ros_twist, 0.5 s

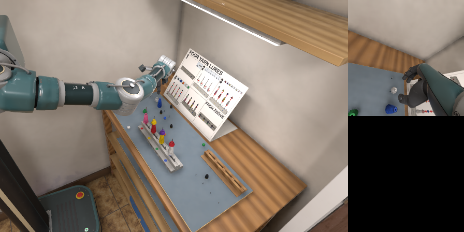R 641 166 92, 0 -1 -100, 30 95 -1, 38, tips 14 20 125, 24 73 126, 7 73 125, -10 40 66, -21 39 59. Camera 238 -706 750, 39 65 -66, 89 -44 10

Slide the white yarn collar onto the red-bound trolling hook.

twist: {linear: {x: 0.003, y: 0.004, z: -0.072}, angular: {x: 0.01, y: 0.00, z: 0.01}}
gripper: {position: 0.038}
thumb: {thumb_x: 0.000, thumb_y: 0.000, thumb_z: 0.000}
index: {index_x: 0.000, index_y: 0.000, index_z: 0.000}
middle: {middle_x: 0.000, middle_y: 0.000, middle_z: 0.000}
ring: {ring_x: 0.000, ring_y: 0.000, ring_z: 0.000}
little: {little_x: 0.000, little_y: 0.000, little_z: 0.000}
